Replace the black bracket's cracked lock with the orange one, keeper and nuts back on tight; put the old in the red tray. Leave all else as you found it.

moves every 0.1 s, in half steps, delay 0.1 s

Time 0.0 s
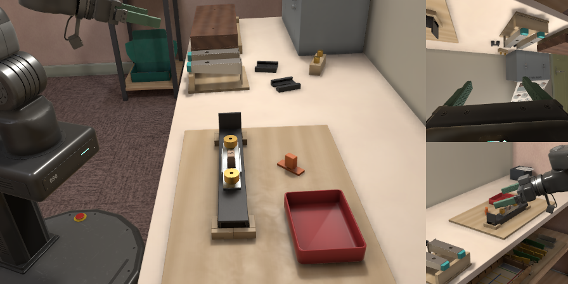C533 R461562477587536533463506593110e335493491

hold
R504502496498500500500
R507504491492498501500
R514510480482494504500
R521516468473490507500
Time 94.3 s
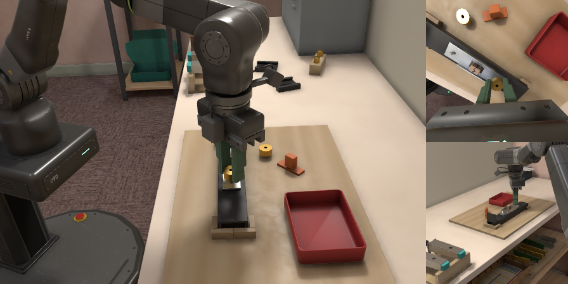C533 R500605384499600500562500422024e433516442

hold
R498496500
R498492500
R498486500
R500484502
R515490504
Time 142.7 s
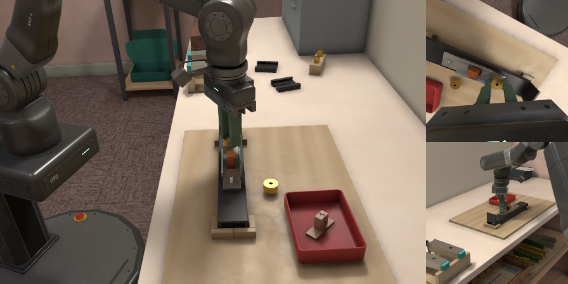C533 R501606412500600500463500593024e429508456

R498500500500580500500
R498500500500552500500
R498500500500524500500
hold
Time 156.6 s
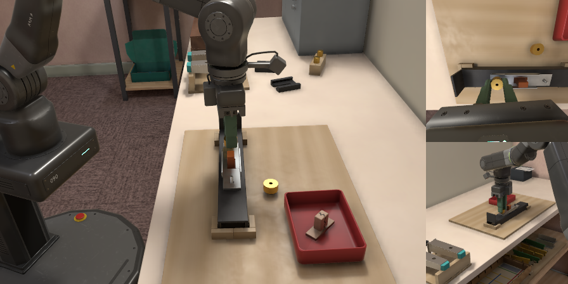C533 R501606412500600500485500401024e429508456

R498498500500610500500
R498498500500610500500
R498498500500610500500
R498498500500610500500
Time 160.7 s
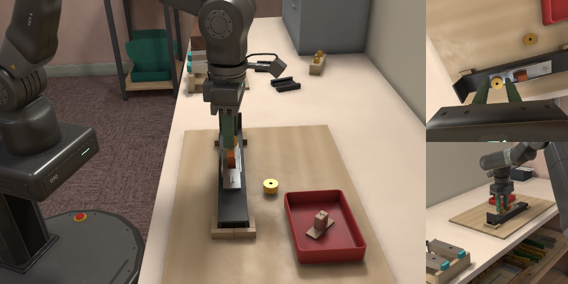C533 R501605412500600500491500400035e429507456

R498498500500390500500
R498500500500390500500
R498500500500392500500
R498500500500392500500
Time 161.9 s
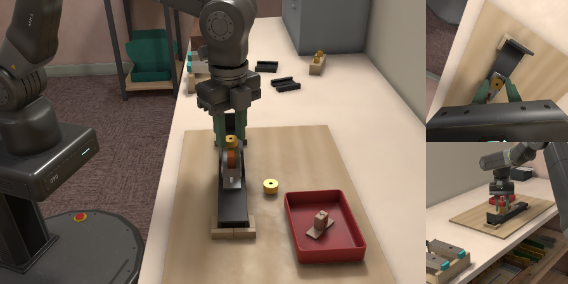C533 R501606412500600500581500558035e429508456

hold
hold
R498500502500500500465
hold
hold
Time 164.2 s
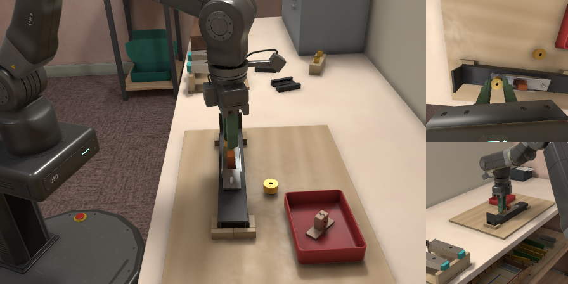C533 R501606412500600500508500400024e429507456

R498500500500604500500
R498500500500604498500
R498500500500606500500
R498500500500606500500
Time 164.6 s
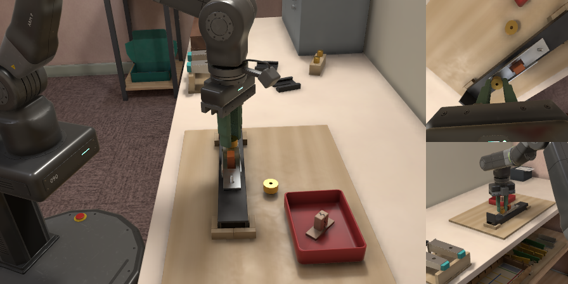C533 R501606412500600500434500425024e429508456

R498500500498604500500
R498500500498604500500
R498500500498604500500
R498500500498604500500
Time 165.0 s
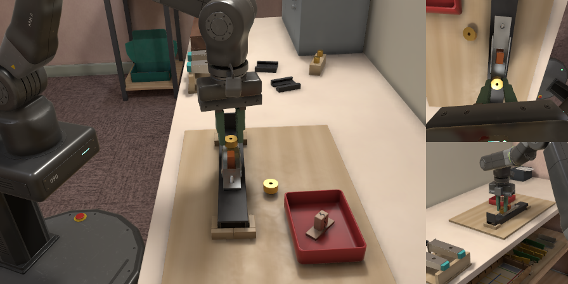C533 R501606412500600500400500495024e429508456

R498500500498604500500
R498500500498604500500
R498500500500604500500
R498500500500598500500
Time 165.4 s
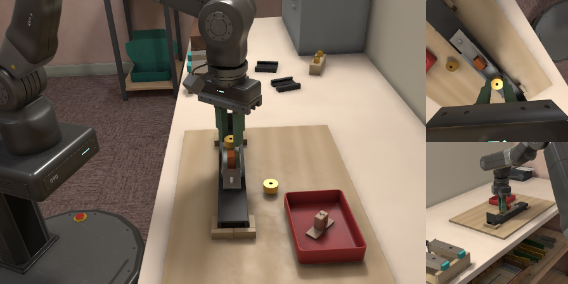C533 R501606412500600500426500568024e429508456

R498500500500584500500
R498500500500570500500
R498500500500558500500
R498500500500550500500
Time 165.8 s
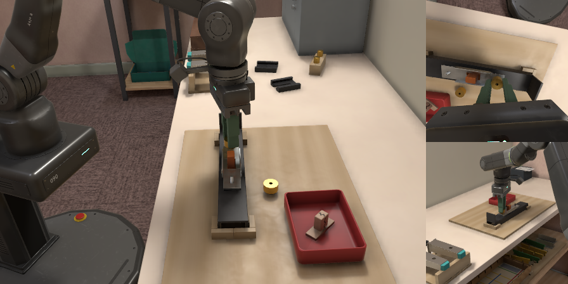C533 R501606412501600500482500598024e429507456

R498500500500542500500
R498500500500528500500
hold
hold
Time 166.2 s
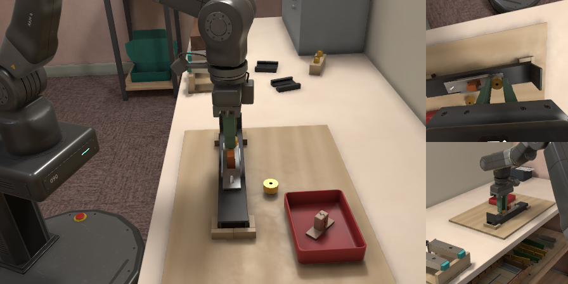C533 R501606412501600500514500599024e429507456

R498500500500500500511
hold
hold
hold
hold
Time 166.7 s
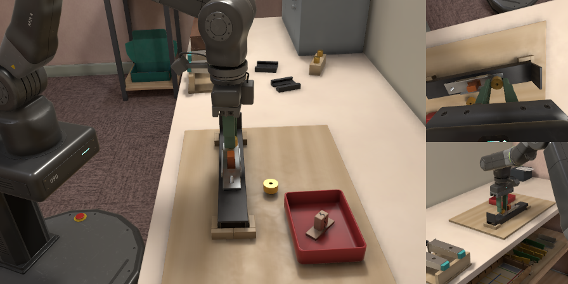C533 R501606412500600500514500599034e429508456

hold
R498496502500498500500
R498496502500488500500
R498496500500470500500
R500496500500436500500
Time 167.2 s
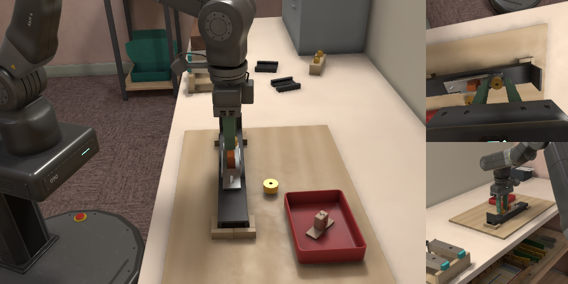C533 R501606412500600500503500600035e429507456

R500496500500408500500
R498498500500394500500
R498498500500392500500
R498498500500392500500
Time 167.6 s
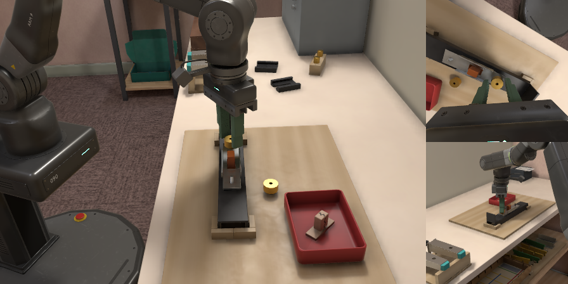C533 R501605412500600500441500581035e429507456

R498498502500390500500
R498498502500390500500
R498498500500392500500
R498498500500392500500
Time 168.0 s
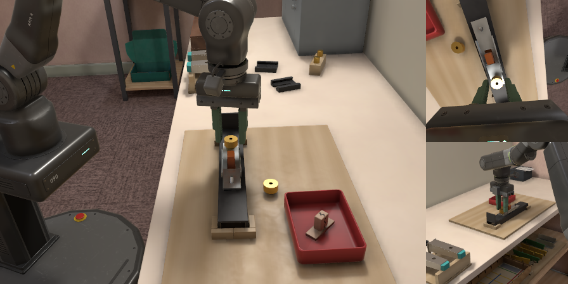C533 R501605412500600500401500511035e429507456

R498500500500392500500
R500500500500390500500
R500500500500390500500
R498500500500392500500
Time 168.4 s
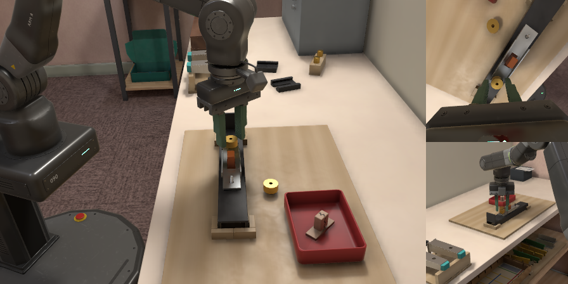C533 R501605412500600500432500427035e429508456

R498500500500398500500
R498498502500424500500
R498498502500454500500
R498500500500480500500
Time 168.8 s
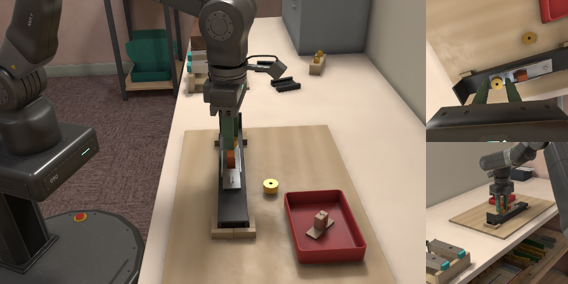C533 R501606412500600500481500402035e429508456

R498500500
hold
hold
R498498500500500500465
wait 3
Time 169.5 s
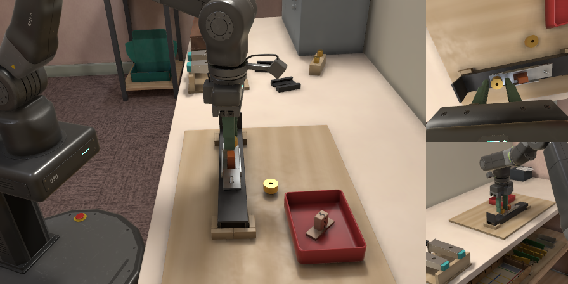C533 R501606412500600500486500401035e429508456

hold
hold
R498498500500512500500
R498498500500534500500
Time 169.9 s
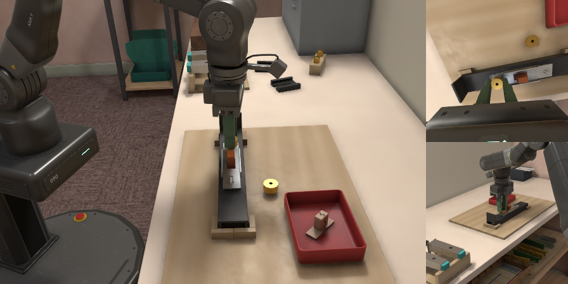C533 R501606412500600500486500401024e429508456

R498498500500550500500
R498498500500554500500
R498498500500544500500
hold
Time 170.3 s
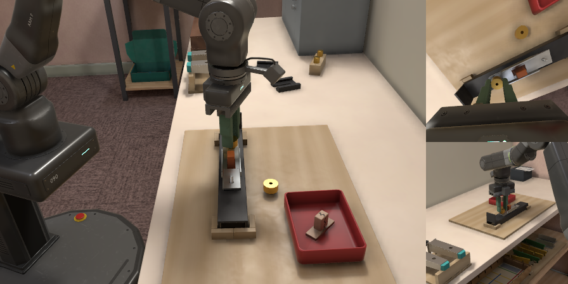C533 R501606412500600500453500412024e429508456

hold
hold
R498498500500504500520
hold
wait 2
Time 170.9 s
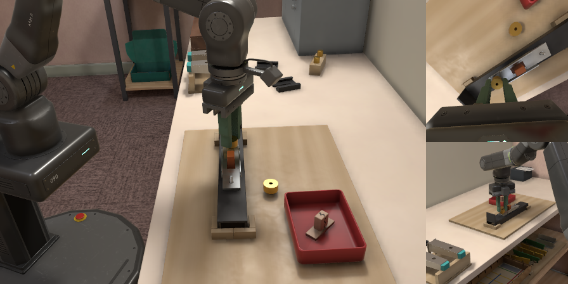C533 R501606412500600500449500414032e429508456

hold
hold
R500496502
R500490502
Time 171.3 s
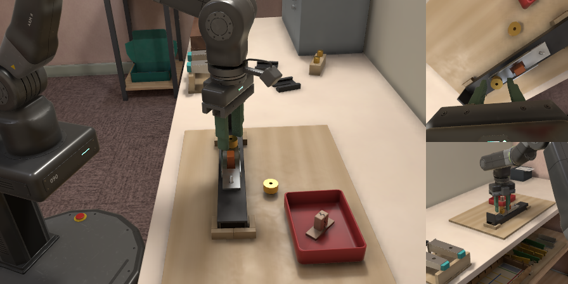C533 R501606412500600500448500415044e429508456

R502482496500492498500
R507478487500478498500
R514482478500458500500
R521492470500438502500
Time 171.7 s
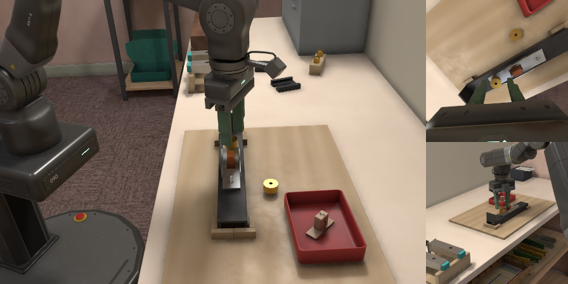C533 R502602410500600500458500409044e429507456

R524496463500428500500
R526500459500424500500
R527500457498420500500
R530500459498420498500
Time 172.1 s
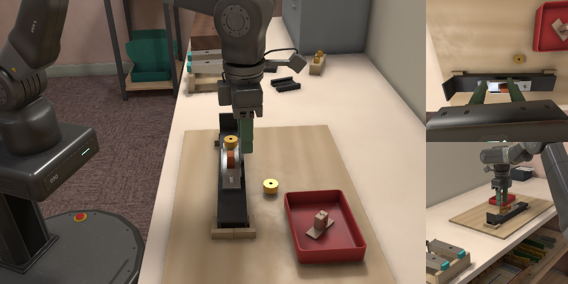C533 R508602402500600500512500401044e434513451

R526502461500420498500
R522506463500420500500
R521512470500420500500
R518518476500420500500
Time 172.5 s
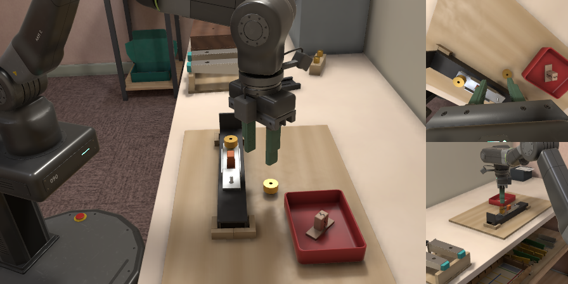C533 R514603393500600500567500426044e440520446

R512522481500422500500
R508526485500426498500
R507522489500440498500
R503514494498460500500
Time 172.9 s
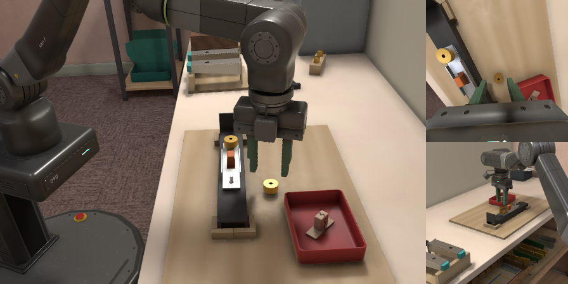C533 R517609389500600501598500478044e444526442

R502506498498478500500
hold
hold
R498504502500500500500
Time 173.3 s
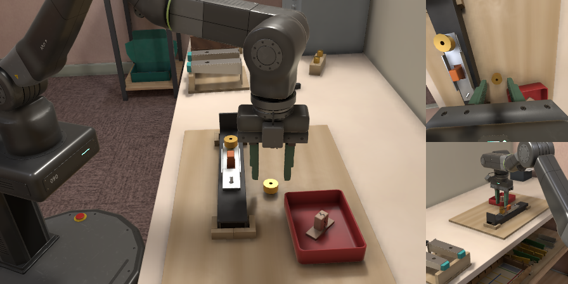C533 R517610388500600500599500488044e445527442

R498510502
R498520500
R498526500
R498522500
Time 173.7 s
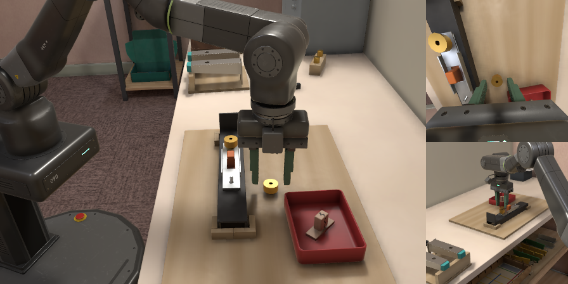C533 R517613388500600500599500488044e445528441

R498512502
R498504502
hold
hold
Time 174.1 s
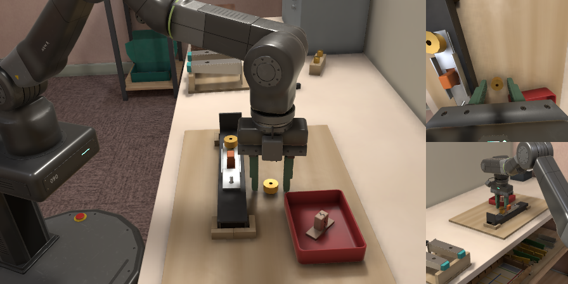C533 R517616388500600500599500488044e446529441

R500498500500500498476
hold
R498498500500500500500
hold
hold
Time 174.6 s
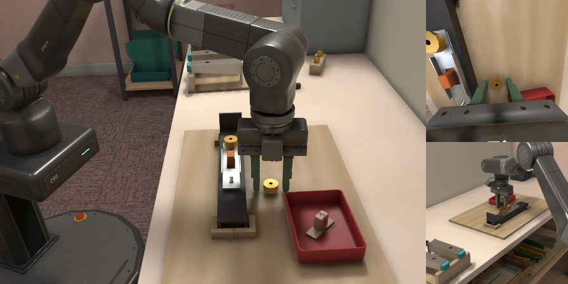C533 R517616388500600500599500488029e446529441

hold
hold
R498494502500498500494
R498486502500494500500
R494466501500482500500
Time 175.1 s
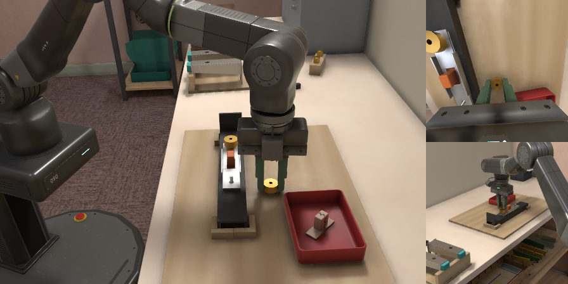C533 R517615388500600500599500490024e446529441

R490450499500470500500
R477444496500456500500
R465448494500444500500
R449460491500440500500
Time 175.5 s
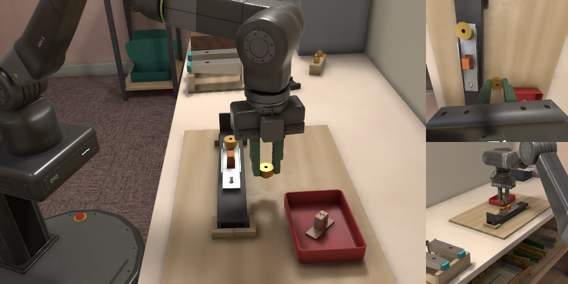C533 R513604387500600500597500523024e441523442

R438474489500442500500
R442490488500452500500
R457500493500464500500
R475504497500480500500
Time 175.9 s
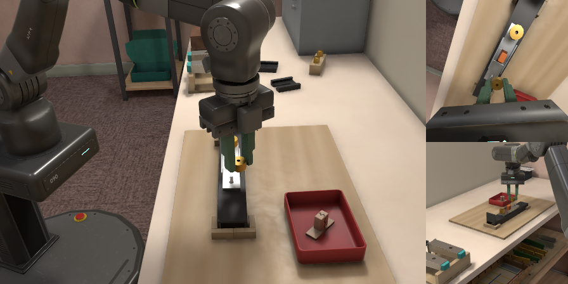C533 R501601385501600500583500556024e433515442

R488504499
R496502500500498500500
hold
hold
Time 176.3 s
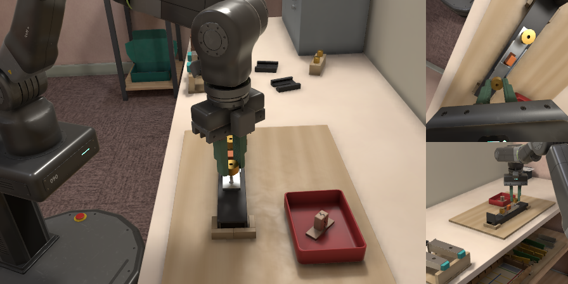C533 R500602385500600500581500559024e432515442

hold
R500500502
R498504502
R498508500
R498508500
R498506500
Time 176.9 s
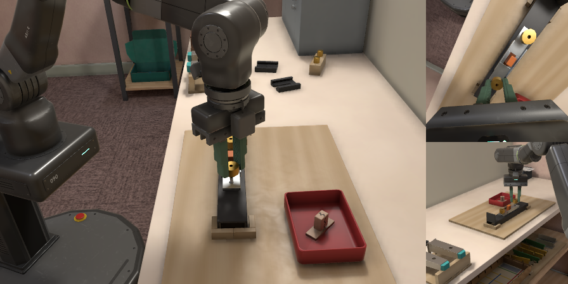C533 R500603385500600500581500559024e433515442

R498504502
hold
hold
hold
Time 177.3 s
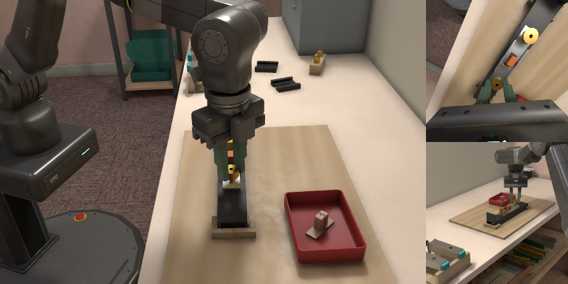C533 R500604385500600500581500559024e433516442

hold
R500500500
R500504500
R498508502500502500500
R498504502500514500500
R498500502500530500500
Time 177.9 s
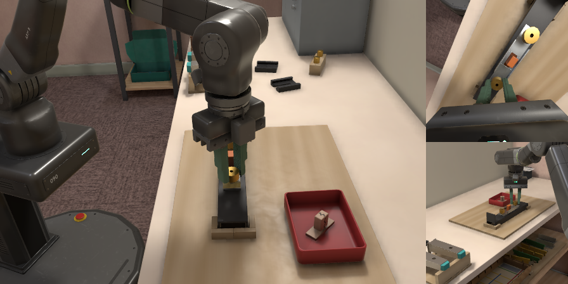C533 R500606385500600500583500555024e433516441

R498500502500564500500
R498500502500594500500
R498502502500606500500
R498502502500608500500
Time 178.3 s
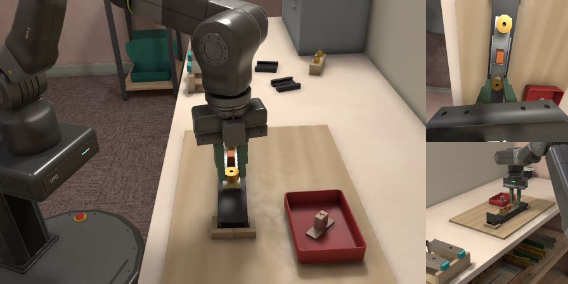C533 R500606385500600500600500496024e433516442

R498502502500610500500
R498502502500610500500
R498502502500608500500
R498502502500608500500
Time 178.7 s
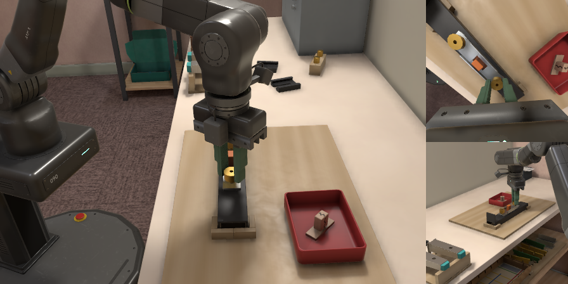C533 R500606385500600500572500431024e433516442

R498502502500610500500
R498502502500610500500
R498502502500610500500
R498502502500610500500
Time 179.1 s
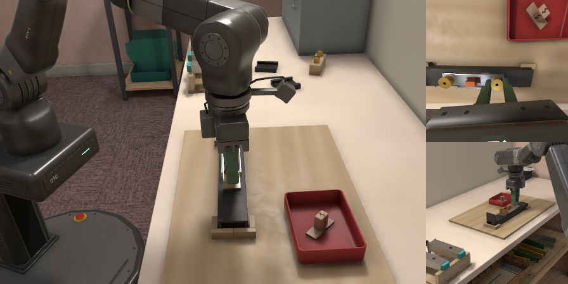C533 R500606385500600500497500400024e433516442

R498502502500608500500
R498502502500608500500
R498502502500610500500
R498502502500610500500
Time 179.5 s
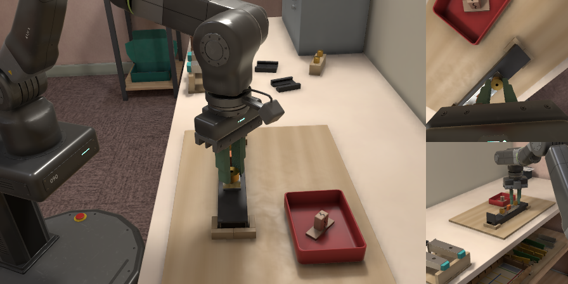C533 R500606385500600500424500435024e433516442

R498502502500610500500
R498502502500610500500
R498502502500608500500
R498502502500608500500
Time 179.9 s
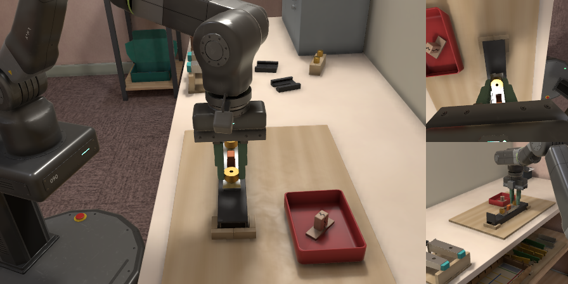C533 R500606385500600500401500513024e433516442

R498502502500610500500
R498500502500610500500
R498500502500610500500
R498500502500610500500
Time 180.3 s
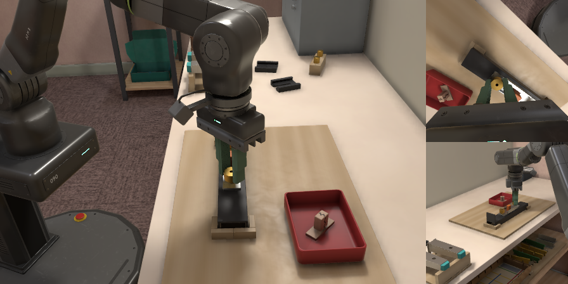C533 R500606385500600500451500587024e433516441

R498500502500610500500
R498500502500604500500
R498500502500576500500
R498498502500544500500
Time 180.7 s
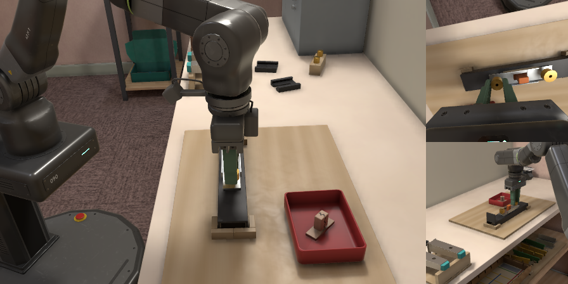C533 R500606385500600500517500599024e433516441

R498498502500520500500
hold
hold
R498498502500500500511
hold
